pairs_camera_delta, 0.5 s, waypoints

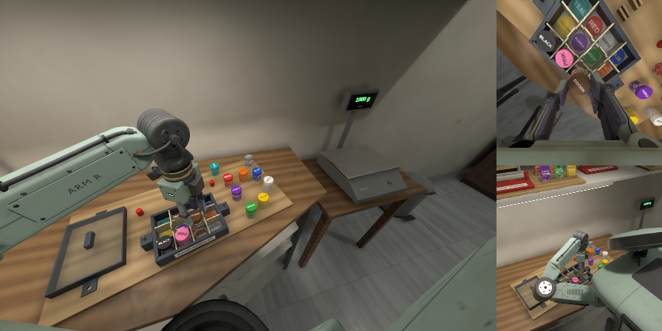R -151 128 455, 0 77 63, 28 -61 74, 37. Base. Camera 1355, 0 -77 -64

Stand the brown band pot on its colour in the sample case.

position x=+0 y=+37 z=+31 rotation rx=+0.5 ry=-0.3 rz=+0.4 grip=-3
